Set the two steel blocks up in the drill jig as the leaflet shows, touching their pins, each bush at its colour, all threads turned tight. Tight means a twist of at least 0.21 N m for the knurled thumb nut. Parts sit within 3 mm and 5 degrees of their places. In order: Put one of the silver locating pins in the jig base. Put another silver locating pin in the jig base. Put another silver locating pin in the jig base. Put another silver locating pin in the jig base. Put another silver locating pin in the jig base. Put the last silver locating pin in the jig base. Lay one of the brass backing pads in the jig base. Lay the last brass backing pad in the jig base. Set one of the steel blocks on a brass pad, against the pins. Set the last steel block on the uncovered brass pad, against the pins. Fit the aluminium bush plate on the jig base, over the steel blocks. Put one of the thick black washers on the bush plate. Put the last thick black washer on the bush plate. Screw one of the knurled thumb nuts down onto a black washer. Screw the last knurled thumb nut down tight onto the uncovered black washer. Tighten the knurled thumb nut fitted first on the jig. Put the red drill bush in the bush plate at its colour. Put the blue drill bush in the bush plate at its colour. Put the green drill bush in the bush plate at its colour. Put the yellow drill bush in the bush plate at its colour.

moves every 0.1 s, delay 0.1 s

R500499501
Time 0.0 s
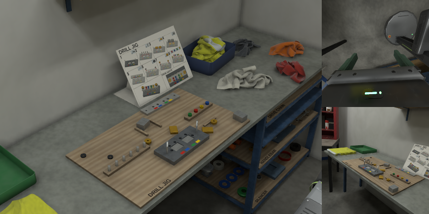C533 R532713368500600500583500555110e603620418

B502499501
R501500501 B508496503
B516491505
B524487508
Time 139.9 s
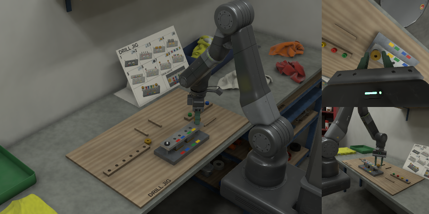C533 R538766628500600500518500402038e560629583

R500500499500442500500
R500500499500442501500
R501500500500442500500
R501499500500443500500
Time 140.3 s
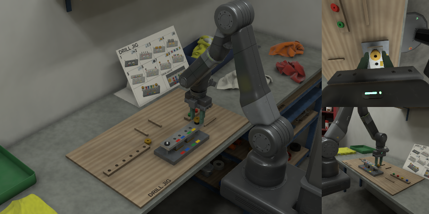C533 R538766627500600500581500442038e560629583

R500499499500443500500
R500499499500442500500
R501500499500442500500
R501500500500442500500
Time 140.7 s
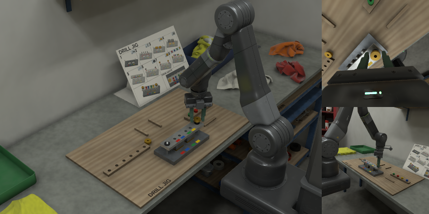C533 R538766627500600500597500525038e560629583

R501500500500442500500
R500499499500442500500
R500499499500442500500
R500499499500442500500
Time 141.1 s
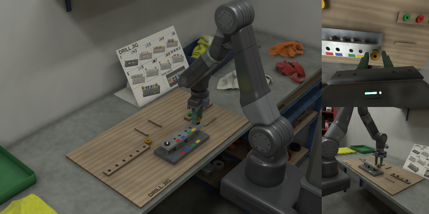C533 R538766628500600500542500591038e560629583

R501500500500443500500
R501500500500443500500
R501500499500442500500
R500499499501442500500
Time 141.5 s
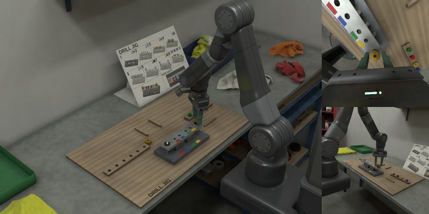C533 R538766628500600500448500585038e560629583

R500499499501442500500
R501499499500442500500
R501500500500442500500
R501500500500444500500
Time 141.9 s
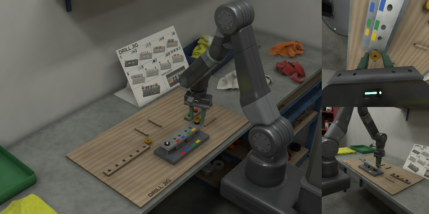C533 R538766627500600500401500514038e560629583

R500500499500451500500
R500499499500461500462
R501499499500475500500
R501499499500487500500
